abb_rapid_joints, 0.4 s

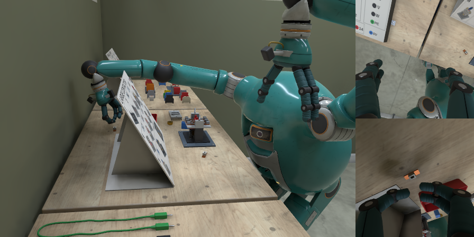R joints 124 55 -100 29 119 -113 131, 600 -365 44, -37 11 -92, -62 -77 16, 17, tips 0 -18 130, 12 16 131, -12 17 130. L joints 35 140 22 96 -38 104 -59, 375 316 275, 0 0 -100, 0 -100 0, 126, tips 0 75 145, 12 -74 147, -12 -74 147. Torso joints 346. Base. Camera 862 768 443, -42 -85 -32, -90 43 3
T_ROB_R: MoveAbsJ [124.3,55.4,-99.8,29.0,119.0,-112.8,131.0], vmax, fine, tool0;
T_ROB_R: g_MoveTo 17.4;
T_ROB_R: Set_thumb [0.0,-17.8,129.5];
T_ROB_R: Set_index [11.5,16.5,130.9];
T_ROB_R: Set_middle [-11.5,17.0,130.4];
T_ROB_L: MoveAbsJ [35.4,140.1,22.2,96.2,-37.8,103.9,-58.9], vmax, fine, tool0;
T_ROB_L: g_MoveTo 126.1;
T_ROB_L: Set_thumb [0.0,75.1,145.4];
T_ROB_L: Set_index [11.5,-74.1,146.5];
T_ROB_L: Set_middle [-11.5,-74.1,146.5];
Set_torso [345.5];
Set_base [0.0,0.0,0.0];

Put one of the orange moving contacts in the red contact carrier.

T_ROB_R: MoveAbsJ [124.1,55.5,-99.7,29.5,118.9,-112.2,131.2], vmax, fine, tool0;
T_ROB_R: g_MoveTo 17.2;
T_ROB_R: Set_thumb [0.0,-18.0,129.6];
T_ROB_R: Set_index [11.5,16.6,130.9];
T_ROB_R: Set_middle [-11.5,17.1,130.3];
Set_base [-0.1,-0.1,0.0];
